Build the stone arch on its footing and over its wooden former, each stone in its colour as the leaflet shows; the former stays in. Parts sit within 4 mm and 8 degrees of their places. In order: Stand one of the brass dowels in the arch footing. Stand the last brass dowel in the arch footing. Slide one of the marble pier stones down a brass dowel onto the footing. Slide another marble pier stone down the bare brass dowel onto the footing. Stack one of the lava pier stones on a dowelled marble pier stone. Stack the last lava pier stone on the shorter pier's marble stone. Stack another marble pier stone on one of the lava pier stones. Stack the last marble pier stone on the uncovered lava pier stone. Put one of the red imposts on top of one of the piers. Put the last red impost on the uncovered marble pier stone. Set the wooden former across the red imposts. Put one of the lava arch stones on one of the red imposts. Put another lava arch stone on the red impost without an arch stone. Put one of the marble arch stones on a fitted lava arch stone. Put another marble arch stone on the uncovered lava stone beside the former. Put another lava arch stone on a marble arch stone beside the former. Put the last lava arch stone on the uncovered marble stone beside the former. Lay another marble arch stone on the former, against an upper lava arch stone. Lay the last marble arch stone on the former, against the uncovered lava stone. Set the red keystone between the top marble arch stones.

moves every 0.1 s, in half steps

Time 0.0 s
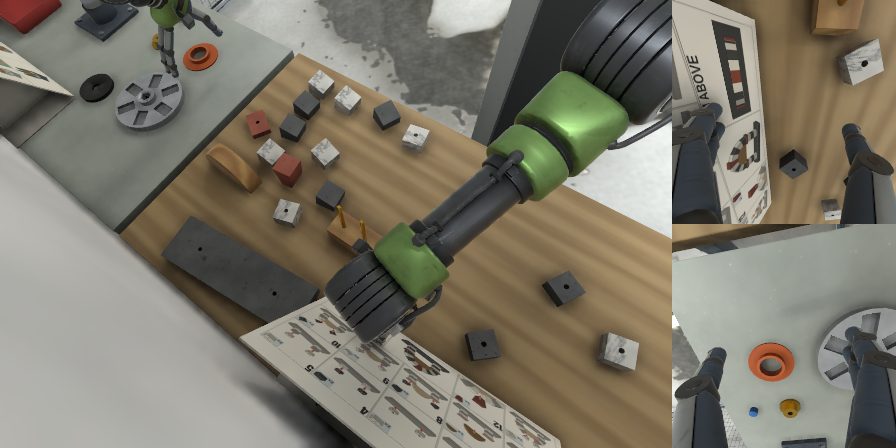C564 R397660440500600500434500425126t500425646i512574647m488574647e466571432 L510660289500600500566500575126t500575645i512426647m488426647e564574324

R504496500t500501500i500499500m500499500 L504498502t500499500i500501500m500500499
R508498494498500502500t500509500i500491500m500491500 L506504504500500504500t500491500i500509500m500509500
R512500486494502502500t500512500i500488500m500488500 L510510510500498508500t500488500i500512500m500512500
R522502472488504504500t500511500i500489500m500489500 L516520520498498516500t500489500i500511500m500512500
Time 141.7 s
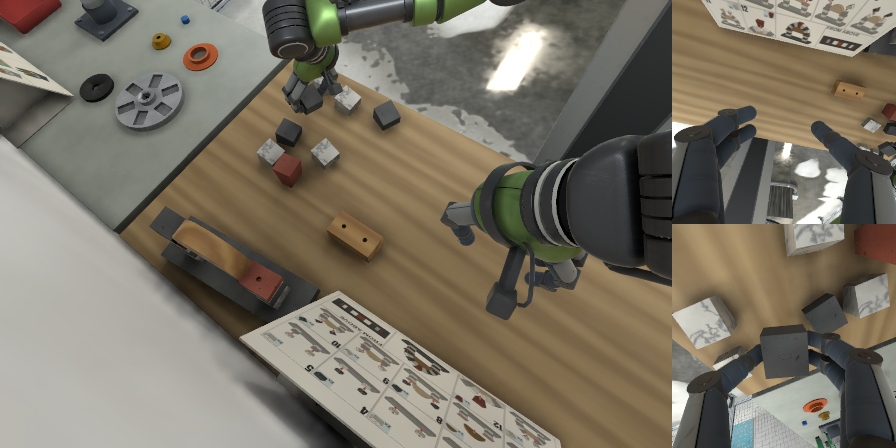C564 R467664399468594507421477442038t500473644i512529646m488528646e557599400 L534603287507599509413501550060t500539645i512462646m488462647e613588308

R539454433476556538500
R535456430474556536500
R531460428474558534500
R527460426472558532500
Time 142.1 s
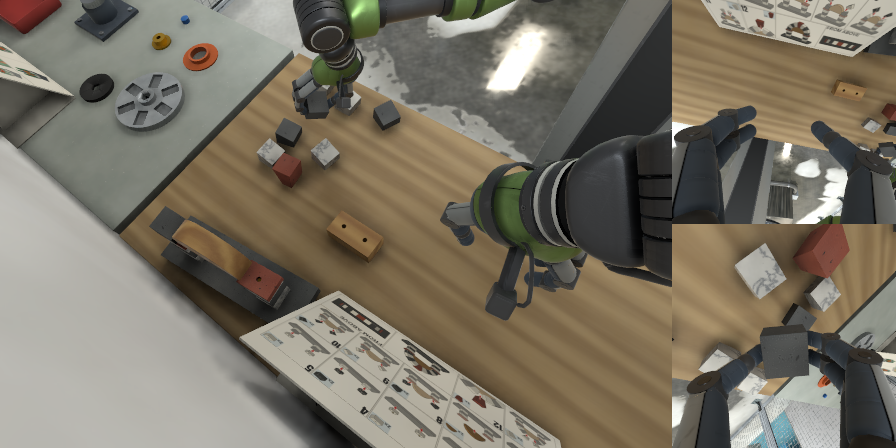C564 R472656388450586508415453475038t500473644i512529646m488528646e569601401 L534603287507599509413501550060t500539645i512462646m488462647e613588308

R525462424472560530500
R519462422470562526500
R517464420468562520500
R511464416466562516500
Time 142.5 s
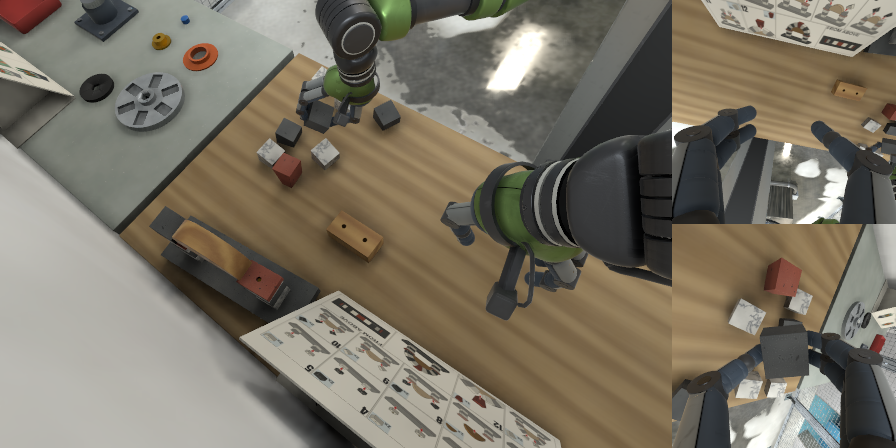C564 R475650375441579515422439514038t500473644i512529646m488528646e574601403 L534603287507599509413501550060t500539645i512462646m488462647e613588308

R507466414466562512500
R501468410466564508500
R497470408464564504500
R493474406464564500500
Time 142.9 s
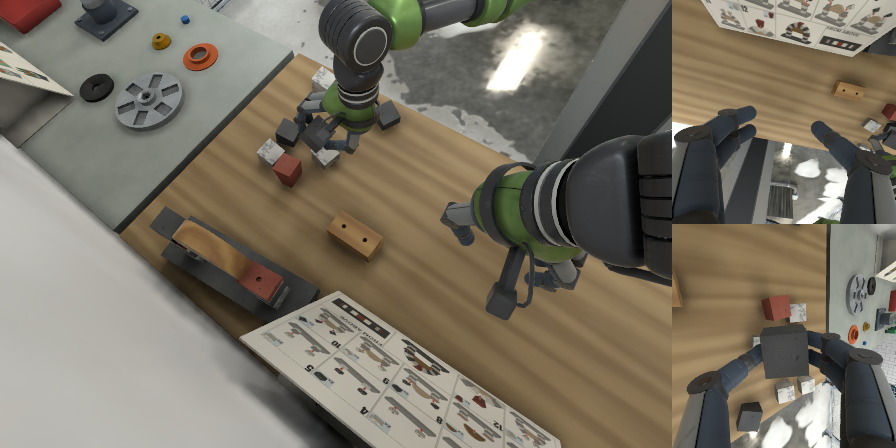C564 R476645360443579522438441552038t500473644i512529646m488528646e571601401 L534603287507599509413501550060t500539645i512462646m488462647e613588308

R491476404464562496500
R487478402466562492500
R483478400466562488500
R479480398466562486500
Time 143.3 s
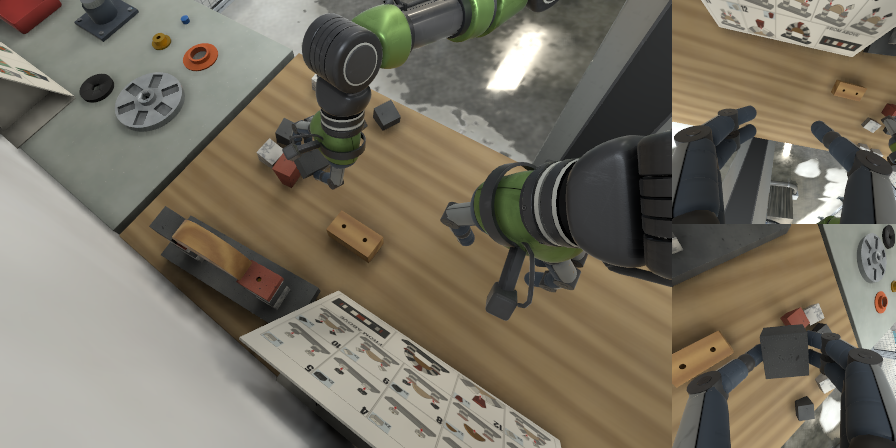C564 R474642345452585524458454578038t500473644i512529646m488528646e561600394 L534603287507599509413501550060t500539645i512462646m488462647e613588308

R477482398468562482500
R473484398468562480500
R469484398470562478500
R465488398470560476500
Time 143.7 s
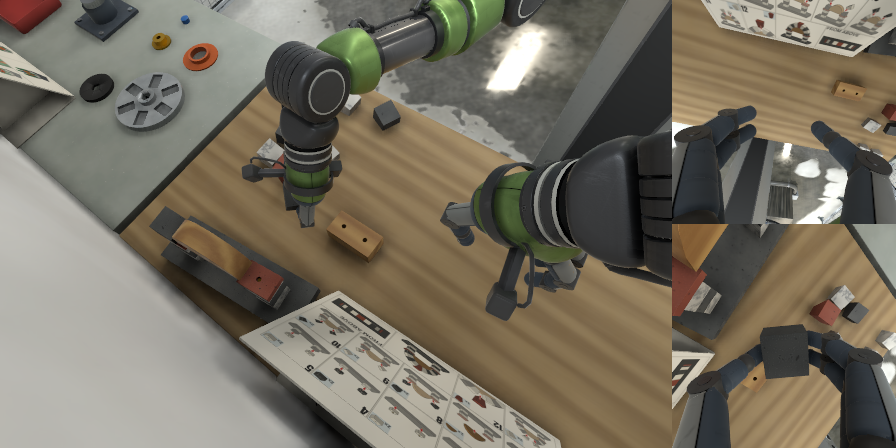C564 R469640326473594521491475597038t500473644i512529646m488528647e550596384 L534603287507599509413501550060t500539645i512462646m488462647e613588308

R461490399470560472500
R459494403470558470500
R455496407470558470500
R453500415470556468500
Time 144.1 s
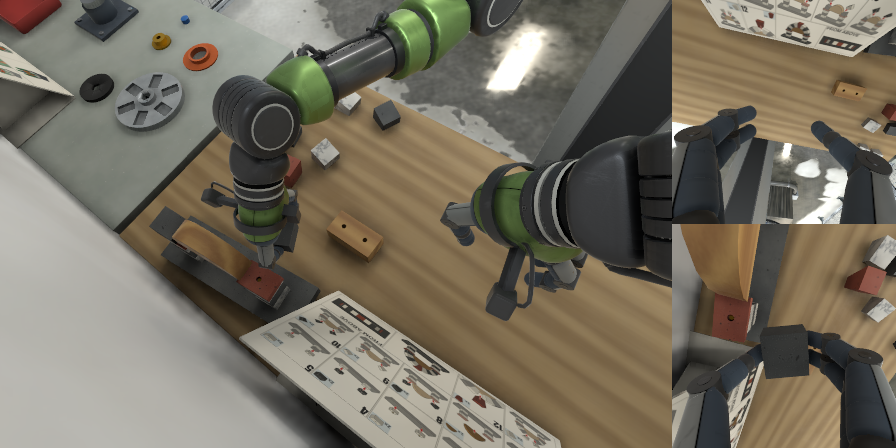C564 R462639308496599511523491597038t500473644i512529646m488528647e536589373 L534603287507599509413501550060t500539645i512462646m488462647e613588308

R451504425470552470500
R455510445476542474500
R464516464482532482500
R476514482488520490500
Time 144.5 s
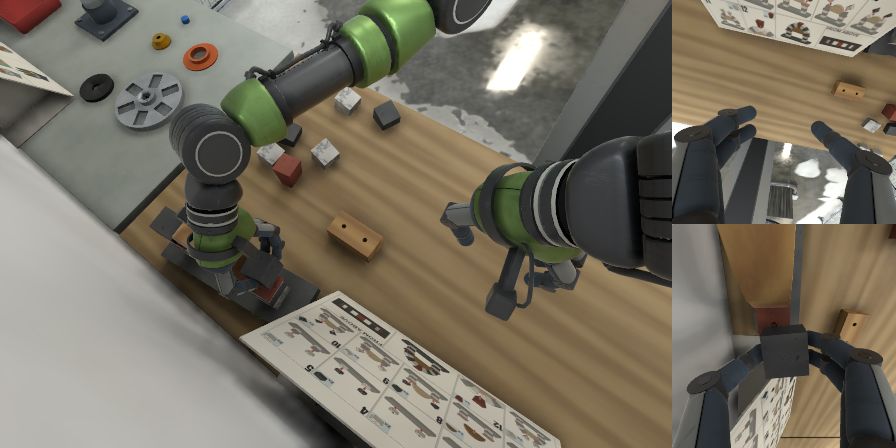C564 R454641297513599495547498588038t500473644i512529646m488528647e525580367 L533603287507599509413501550060t500539645i512462646m488462647e613588308

R486510494492512494500
R496502498496506498500
hold
R502496500
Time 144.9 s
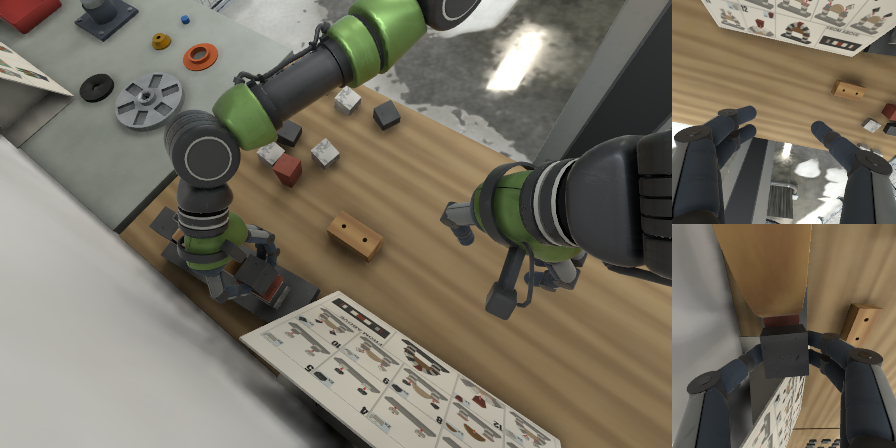C564 R452643296515598491552500586038t500473644i512529646m488528647e523578367 L534603287507599509413501550060t500539645i512462646m488462647e613588308

hold
hold
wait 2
R498504502502498500500
R492512504
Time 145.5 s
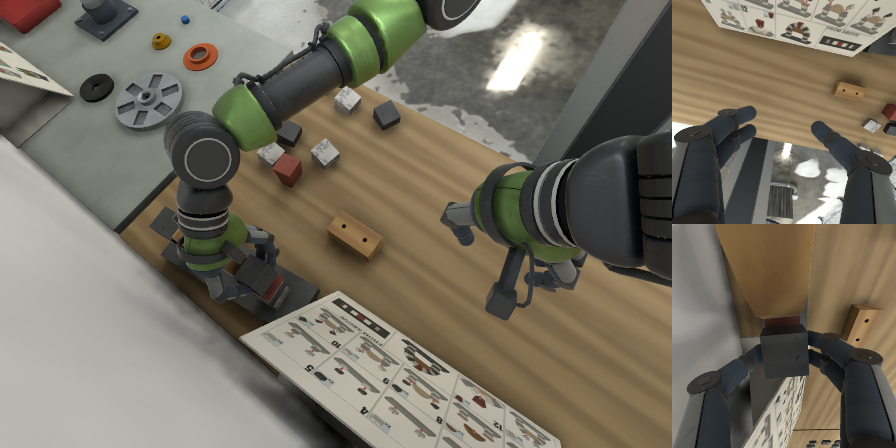C564 R451643296515599492551499586038t500473644i512529646m488528647e523578366 L534603287507599509413501550060t500539645i512462646m488462647e613588308

R490514504504498498500
R494512504
R496508504
R498506504
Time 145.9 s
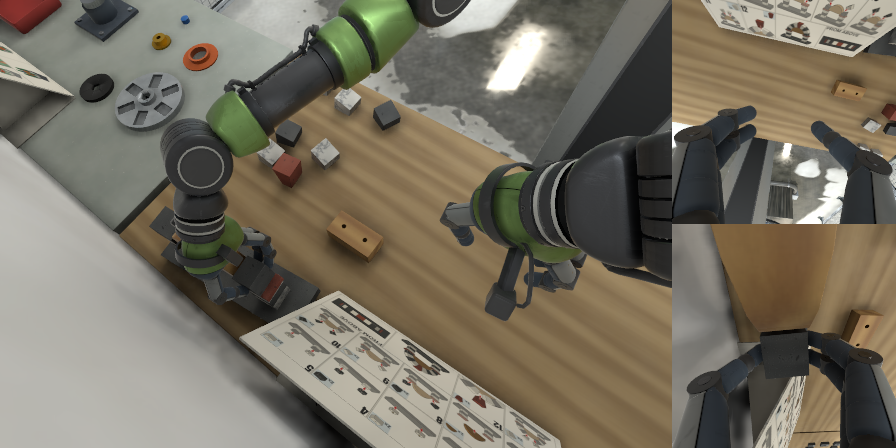C564 R450646296516598493551498586038t500473644i512529646m488528647e520575365 L533603287507599509413501550060t500539645i512462646m488462647e613588308

R500502504
R502500504t500515496i500486496m500485496
Rt500505499i500495499m500495499
Rt500499500i500501500m500501500
Rt500498500i500502500m500502500
Rt500497500i500503500m500503500
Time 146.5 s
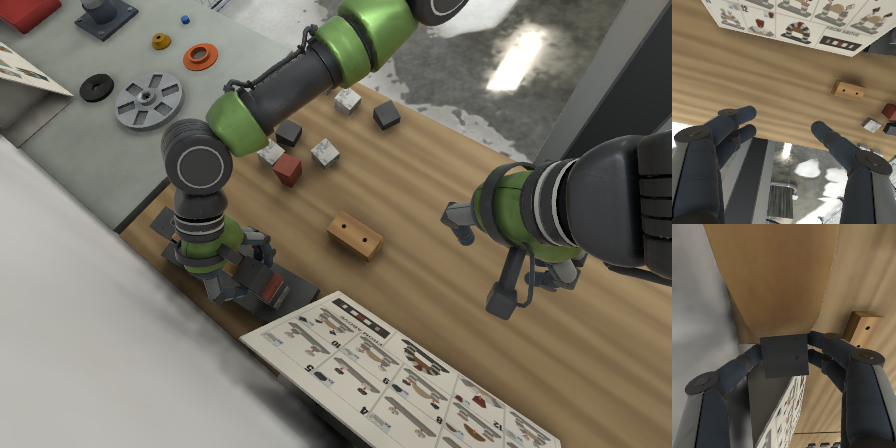C564 R449647297516598493551498586043t500471645i512531646m488531647e520575365 L534603287507599509413501550060t500539645i512462646m488462647e613588308

Rt500497500i500504500m500504500
Rt500492500i500507500m500506500
Ri500505500
hold
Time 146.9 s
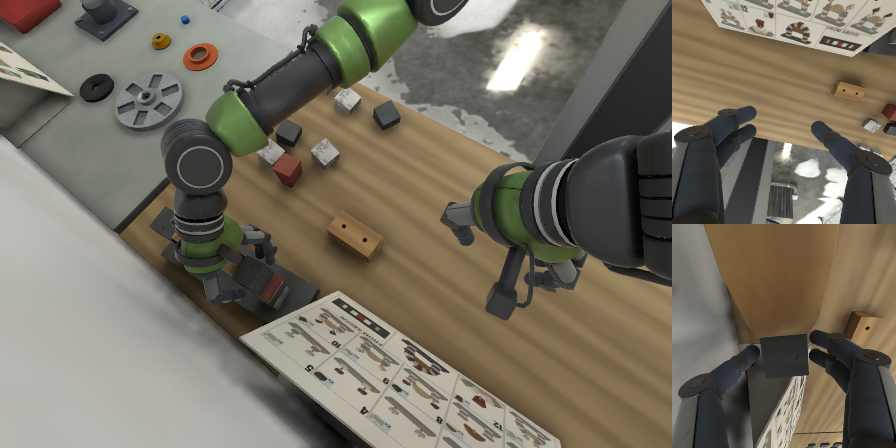C564 R449647297516598493551498586055t500464645i512536646m488536647e520575365 L534603287507599509413501550060t500539645i512462646m488462647e613588308

Rt500498501
Rt500499501
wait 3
R502470502
R500442504500500502500
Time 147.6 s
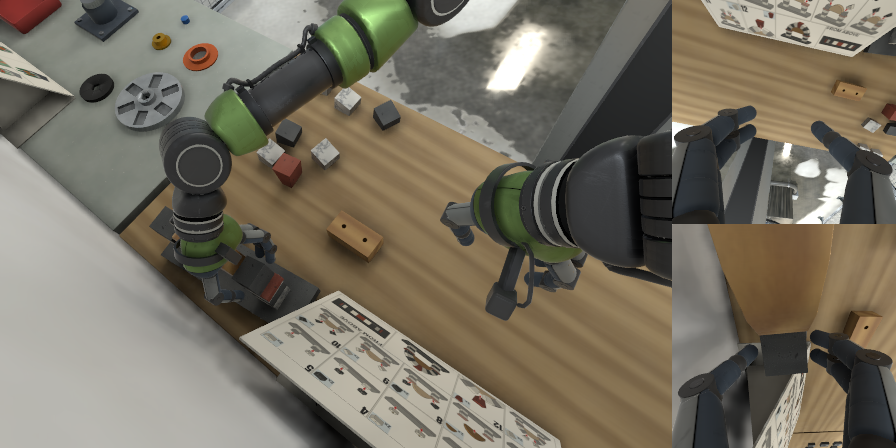C564 R449645297516598493551498586057t500462646i512537646m488536647e520575365 L534603287507599509413501550060t500539645i512462646m488462647e613588308

R500426518498502508500
R504430534496504514500
R515448556494508522500
R525466572494510526500
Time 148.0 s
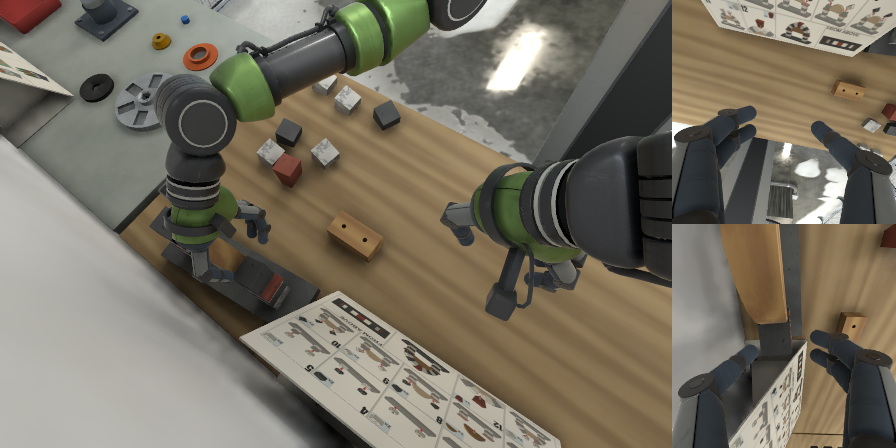C564 R449634303507599490553505585057t500462646i512537646m488537647e526582370 L534603287507599509413501550060t500539645i512462646m488462647e613588308

R539488593496512530500
R551506609500514530500
R558524623504516530500
R558538629508518526500
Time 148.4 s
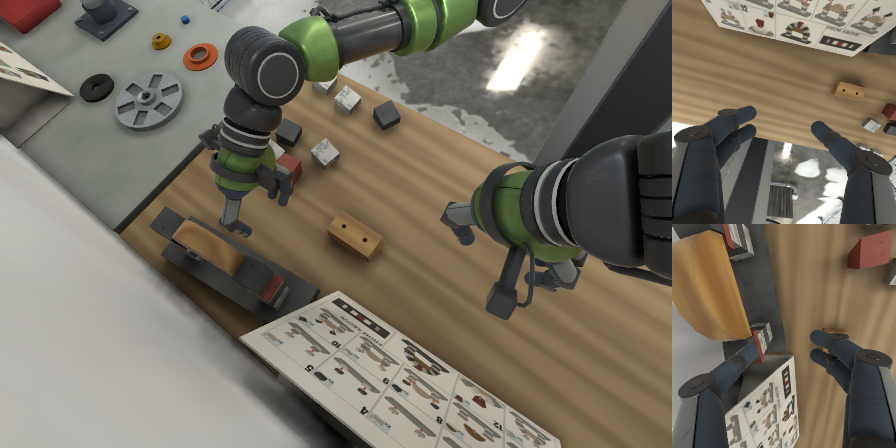C564 R457635321489599490558514580057t500462646i512537646m488537647e544594384 L534603287507599509413501550060t500539645i512462646m488462647e613588308

R556546633512518524500
R554550633516518520500
R552554631518518516500
R550556629520518512500
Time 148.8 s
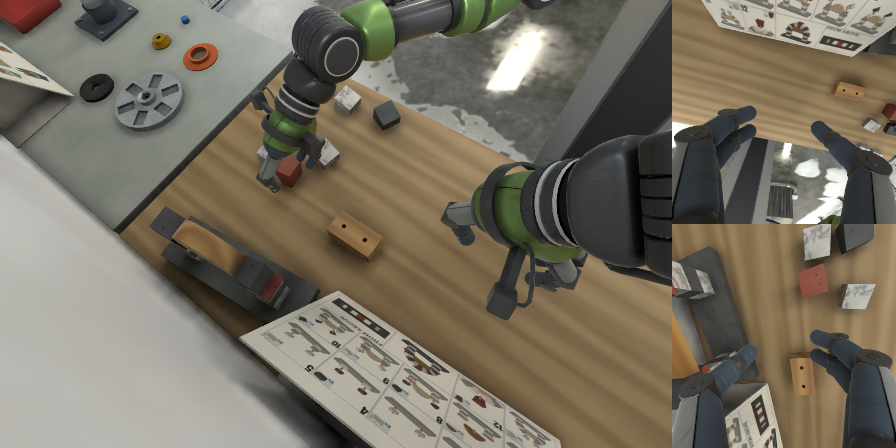C564 R465644344477597501565515575057t500462646i512537646m488537647e563600397 L534603287507599509413501550060t500539645i512462646m488462647e613588308

R546562629524518508500
R542568625526518506500
R535574614526516502500
R527576598526514500500
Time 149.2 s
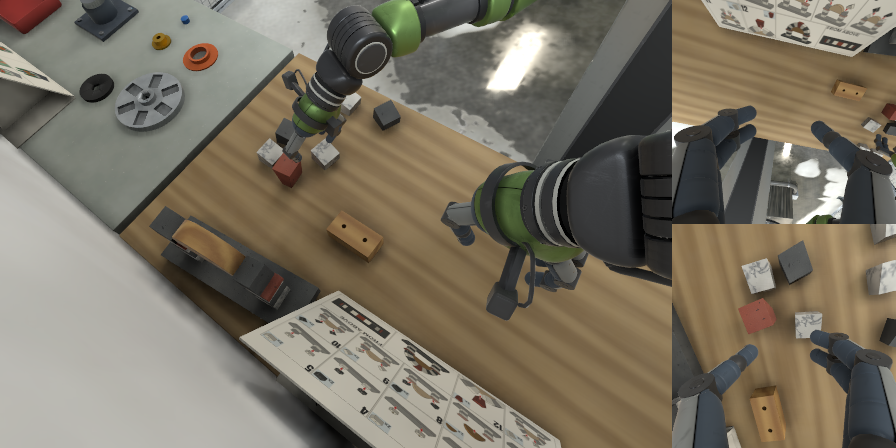C564 R472656365475595517572506569057t500462646i512537646m488537647e576601404 L534603287507599509413501550060t500539645i512462646m488462647e613588308

R519570570520510500500
R513558544514506500500
R508540522
R504522510
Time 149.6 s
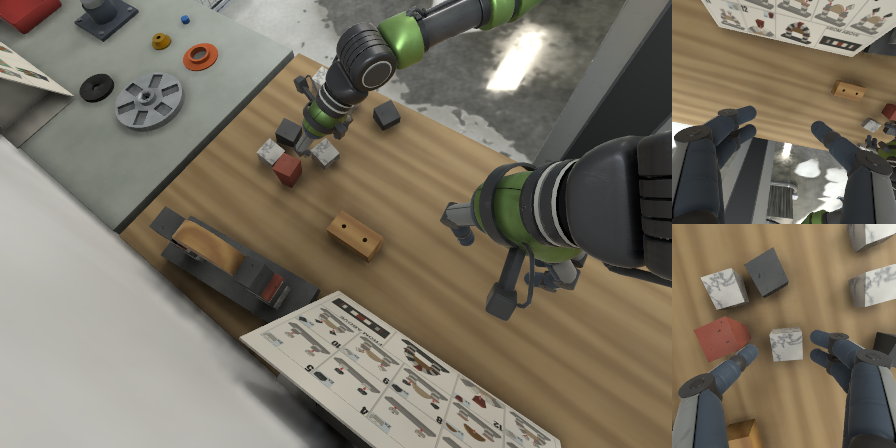C564 R473665372477594525574501567057t500462646i512537646m488537647e578601405 L534603287507599509413501550060t500539645i512462646m488462647e613588308

R504510504
hold
hold
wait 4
R504516502t500503500i500498500m500498500
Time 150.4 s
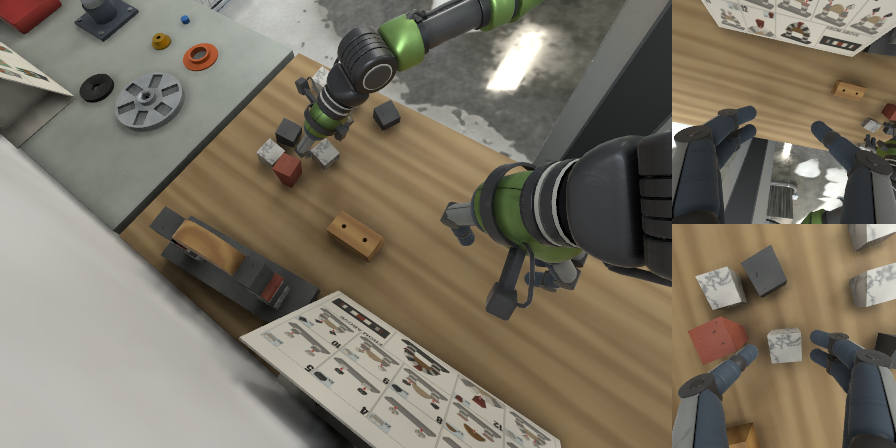C564 R473666373477594525574501567057t500462646i512537646m488537647e578601405 L534603287507599509413501550060t500539645i512462646m488462647e613588308

R506534502500500498500t500506499i500496500m500495500
R506540502t500501500i500499500m500499500
R504534502
R504528502
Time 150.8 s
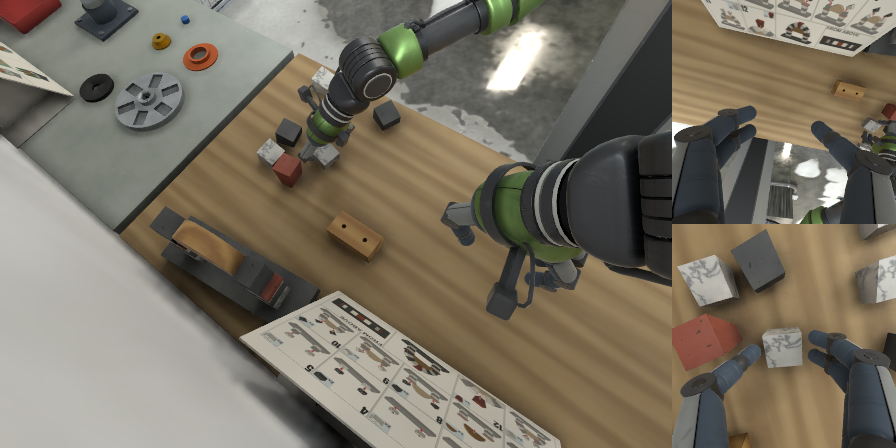C564 R474672373477594525574500567053t500465646i512535646m488534647e577601404 L534603287507599509413501550060t500539645i512462646m488462647e613588308

R502524500
R502522500
R502522500t500504500i500496500m500496500
R502514500t500511500i500489500m500489500
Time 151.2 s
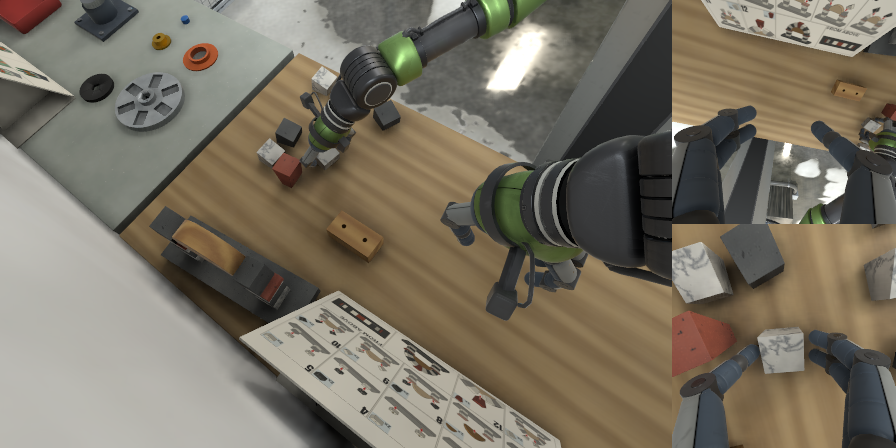C564 R474677373477594525574500567053t500464646i512535646m488535647e576601404 L534603287507599509413501550060t500539645i512462646m488462647e613588308

R500508498t500506499i500496500m500495500
Rt500501500i500498500
Rt500504499i500497499m500497499
Rt500513497i500490498m500489498
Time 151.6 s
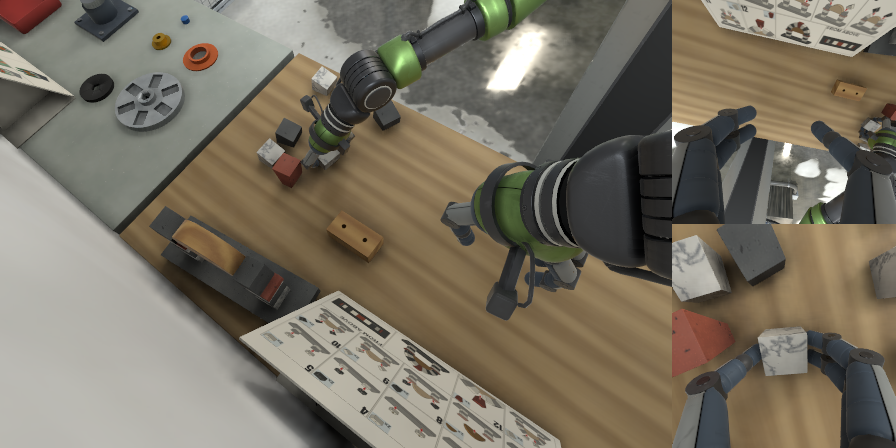C564 R474678373478594525574500567041t500471645i512529646m488529647e576601404 L534603287507599509413501550060t500539645i512462646m488462647e613588308

Rt500522493i500483496m500483496
Rt500523492i500482495m500481495
Ri500482495
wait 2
R506470496500500502500
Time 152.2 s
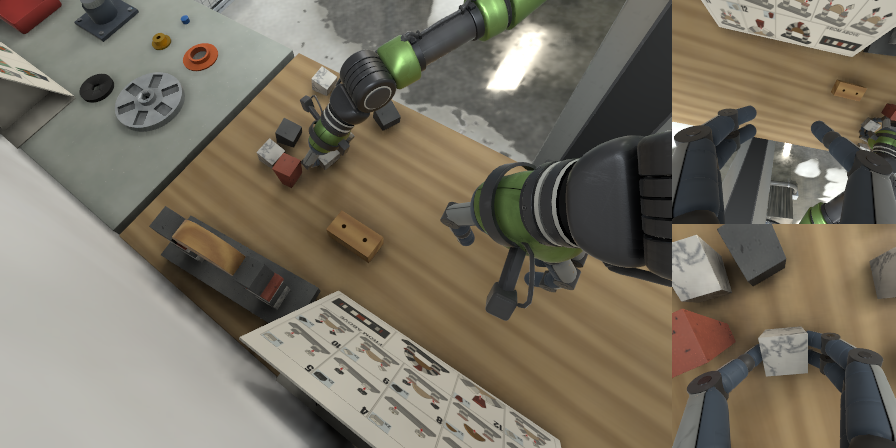C564 R474678373478594525574500567038t500473645i512528646m488528646e576601404 L534603287507599509413501550060t500539645i512462646m488462647e613588308

R510440490500496504500
R514404470498490512500
R511386452498484520500
R485384438500482526500
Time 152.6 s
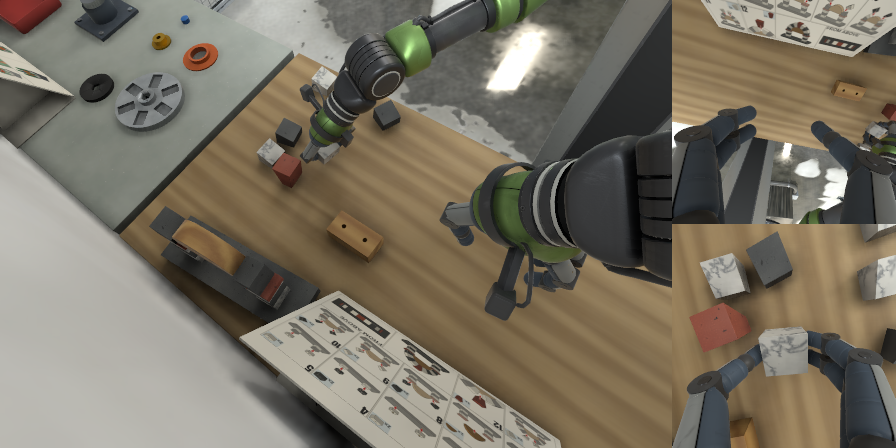C564 R475665368471593523571504570038t500473645i512528646m488528646e580600406 L533603287507599509413501550060t500539645i512462646m488462647e613588308

R449390435502484528500
R415400433504486528500
R399408433504490526500
R391414431506490524500
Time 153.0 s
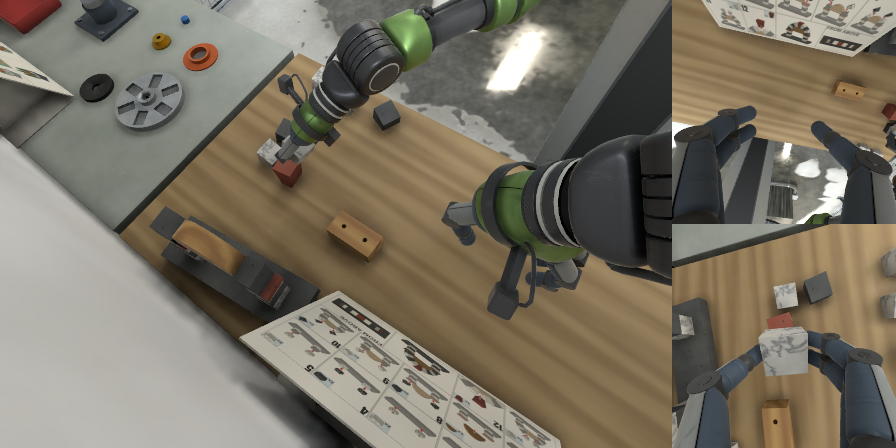C564 R463648357455586522563514576038t500473645i512528646m488528646e574601403 L534603287507599509413501550060t500539645i512462646m488462647e613588308

R391416429508492522500
R393418427510492518500
R393422423512494514500
R393430417514494510500
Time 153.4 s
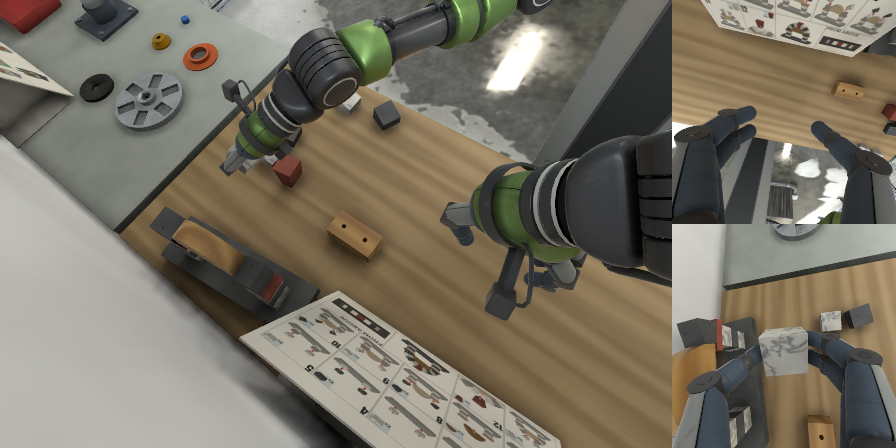C564 R444634345445580525558516580038t500473645i512528646m488528646e557599392 L534603287507599509413501550060t500539645i512462646m488462647e613588308

R393442411516494506500
R395464409516494500500
R399486413516492496500
R409508425514492494500
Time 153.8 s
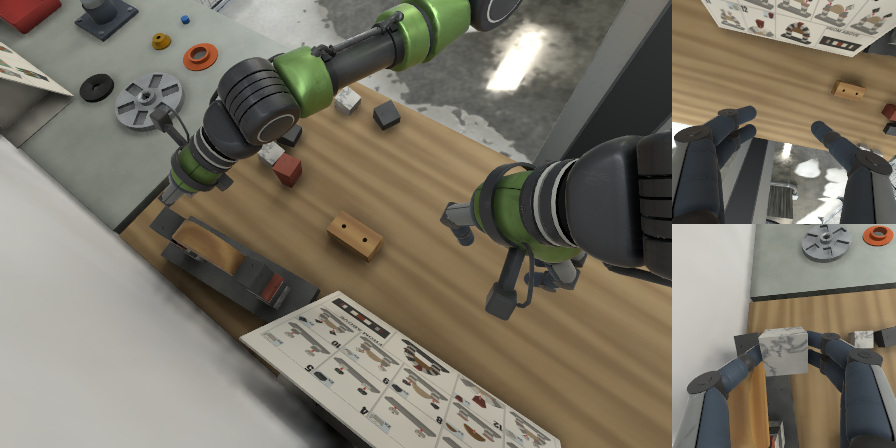C564 R425628330443576531555508583038t500473645i512528646m488528646e538590378 L533603287507599509413501550060t500539645i512462646m488462647e613588308

R423522439512492494500
R447530455508494494500
R470532468506494496500
R488526482
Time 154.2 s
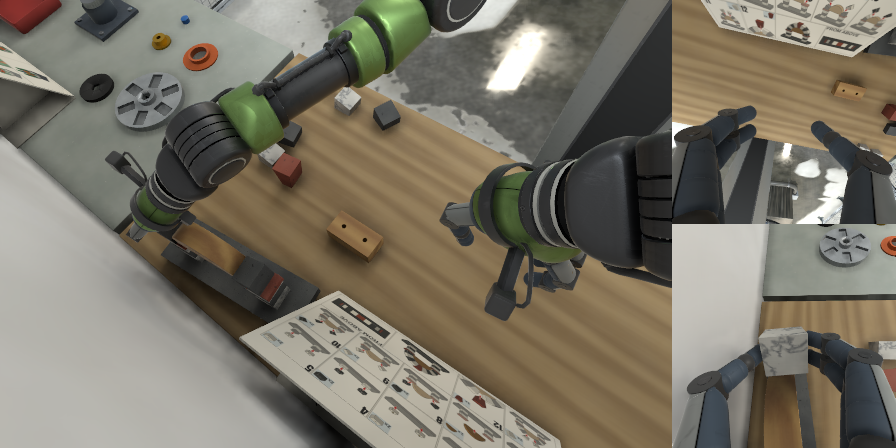C564 R413632321445576534553501585038t500473645i512528646m488528646e524580368 L533603287507599509413501550060t500539645i512462646m488462647e613588308

R498516490
R502506496
hold
hold
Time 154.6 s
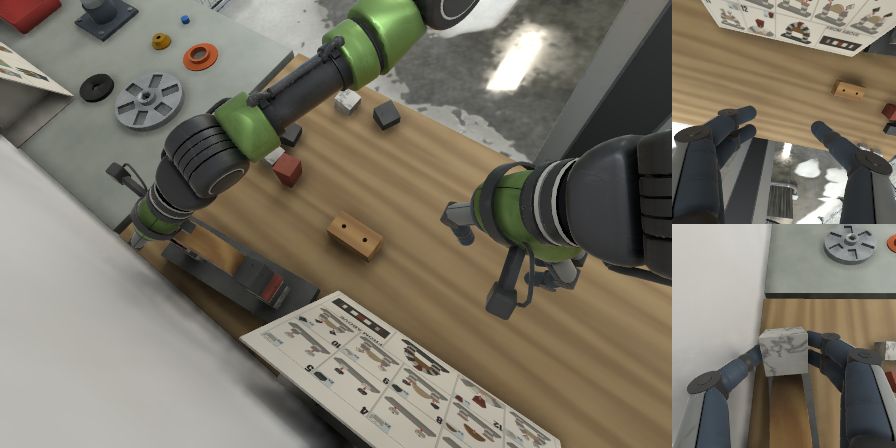C564 R413635320445576533552500586038t500473645i512528646m488528646e522578366 L534603287507599509413501550060t500539645i512462646m488462647e613588308

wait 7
R504496502
hold
hold
R506502498500502498500
R508510496500502496500
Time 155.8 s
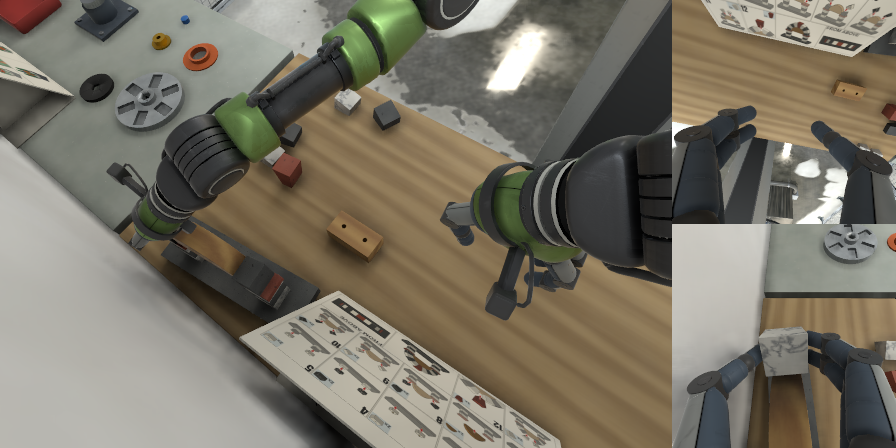C564 R413636320445577533552500585038t500473645i512528646m488528646e522578366 L534603287507599509413501550060t500539645i512462646m488462647e613588308

R508514496
R508512496500500496500
R508510498
R508506498
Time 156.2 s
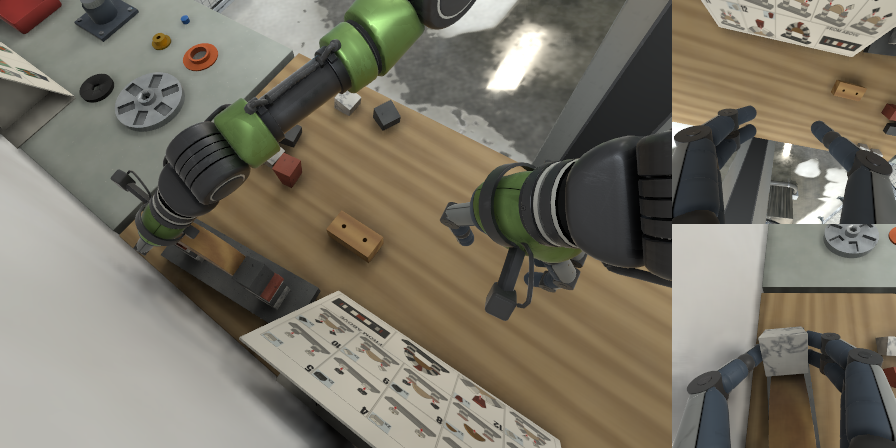C564 R413638319447578534552499585038t500473645i512528646m488528646e521576365 L533603287507599509413501550060t500539645i512462646m488462647e613588308

R508504500
Rt500516495i500486496m500485496
Rt500505499i500495499m500495499
R504498500t500499500i500501500m500501500
Rt500498500i500502500m500502500
